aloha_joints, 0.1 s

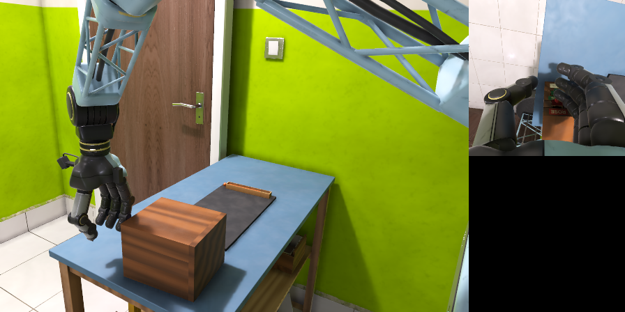R joints -29 59 -34 83 39 50 58, 831 110 900, 1 0 -100, 26 -97 0, 32, tips 0 -29 176, 30 27 179, 0 27 178, -30 27 178. Torso joints 573. Camera 193 476 1315, 56 -76 -32, -79 -61 5
[-0.509, 1.022, -0.600, 1.449, 0.682, 0.873, 1.005, 0.21, 0.000, -0.029, 0.176, 0.030, 0.027, 0.179, 0.000, 0.027, 0.178, -0.030, 0.027, 0.178, 0.573]

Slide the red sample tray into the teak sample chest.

[-0.513, 1.015, -0.600, 1.466, 0.678, 0.870, 1.002, 0.21, 0.000, -0.029, 0.176, 0.030, 0.027, 0.178, 0.000, 0.027, 0.179, -0.030, 0.026, 0.178, 0.573]
